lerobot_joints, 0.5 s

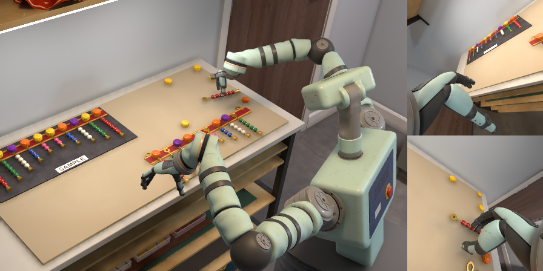R joints 127 62 -111 85 -127 92 -111, 660 -277 80, -1 0 -100, 68 -73 -1, 33, tips 13 16 104, 17 62 105, 3 62 105. L joints 137 111 -95 123 115 -98 87, 476 374 181, 0 0 -100, -96 -29 0, 81, tips 13 10 103, 18 -89 104, 3 -90 105. Torso joints 132. Base. Camera -113 1316 1227, 36 -70 -61, -85 -52 9
{"right_j1.pos": 127.2, "right_j2.pos": 62.0, "right_j3.pos": -110.7, "right_j4.pos": 85.4, "right_j5.pos": -126.9, "right_j6.pos": 91.7, "right_j7.pos": -110.8, "right_grip.pos": 41, "right_thumb_x.pos": 12.9, "right_thumb_y.pos": 16.3, "right_thumb_z.pos": 104.5, "right_index_x.pos": 17.3, "right_index_y.pos": 62.0, "right_index_z.pos": 105.3, "right_middle_x.pos": 3.2, "right_middle_y.pos": 61.9, "right_middle_z.pos": 104.8, "left_j1.pos": 136.8, "left_j2.pos": 111.1, "left_j3.pos": -95.3, "left_j4.pos": 123.1, "left_j5.pos": 115.3, "left_j6.pos": -97.9, "left_j7.pos": 86.6, "left_grip.pos": 100, "left_thumb_x.pos": 12.7, "left_thumb_y.pos": 10.3, "left_thumb_z.pos": 103.3, "left_index_x.pos": 17.8, "left_index_y.pos": -89.0, "left_index_z.pos": 104.3, "left_middle_x.pos": 3.4, "left_middle_y.pos": -89.5, "left_middle_z.pos": 105.3, "t1.pos": 131.9, "forward.pos": 0.0, "left.pos": 0.0, "turn_left.pos": 0.0}

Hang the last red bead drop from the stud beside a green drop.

{"right_j1.pos": 119.3, "right_j2.pos": 69.2, "right_j3.pos": -107.2, "right_j4.pos": 81.0, "right_j5.pos": -123.0, "right_j6.pos": 72.4, "right_j7.pos": -126.7, "right_grip.pos": 41, "right_thumb_x.pos": 13.1, "right_thumb_y.pos": 15.9, "right_thumb_z.pos": 104.3, "right_index_x.pos": 17.2, "right_index_y.pos": 62.0, "right_index_z.pos": 105.3, "right_middle_x.pos": 3.3, "right_middle_y.pos": 61.9, "right_middle_z.pos": 104.8, "left_j1.pos": 136.8, "left_j2.pos": 111.1, "left_j3.pos": -95.3, "left_j4.pos": 123.2, "left_j5.pos": 115.4, "left_j6.pos": -97.9, "left_j7.pos": 86.7, "left_grip.pos": 100, "left_thumb_x.pos": 12.7, "left_thumb_y.pos": 10.3, "left_thumb_z.pos": 103.3, "left_index_x.pos": 17.8, "left_index_y.pos": -89.0, "left_index_z.pos": 104.3, "left_middle_x.pos": 3.4, "left_middle_y.pos": -89.5, "left_middle_z.pos": 105.3, "t1.pos": 131.9, "forward.pos": 0.0, "left.pos": 0.0, "turn_left.pos": 0.0}
